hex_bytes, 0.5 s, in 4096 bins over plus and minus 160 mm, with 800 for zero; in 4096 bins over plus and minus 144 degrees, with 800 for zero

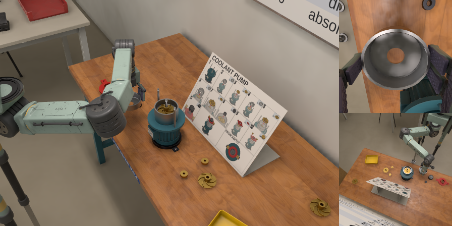R -161 935 1084, 0 100 -1, 87 0 48, 91. Base. Camera 1809, 0 68 73, 100 0 0

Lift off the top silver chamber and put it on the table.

8477D1C4E800800800532800800800
